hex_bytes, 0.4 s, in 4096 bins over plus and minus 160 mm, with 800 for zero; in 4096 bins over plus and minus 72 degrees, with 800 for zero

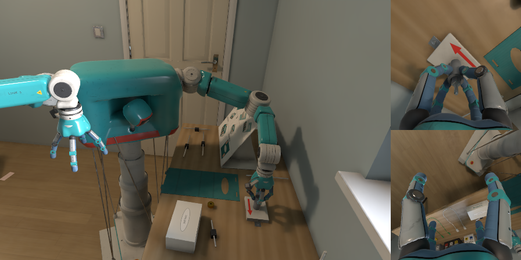R -327 448 634, 0 100 1, 98 0 20, 126, tips 0 -73 123, 72 0 123, 0 72 123, -72 0 123. L 284 710 746, 0 100 1, -99 0 11, 20, tips 0 17 123, 17 0 123, 0 -17 123, -17 0 123. Base. Camera 780, 2 49 87, 100 -5 0

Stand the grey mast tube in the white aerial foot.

8008008008008008000008008008008008008008008008008008008008088087B4800800800C548008AA8388E281385980071985871F813859800800800
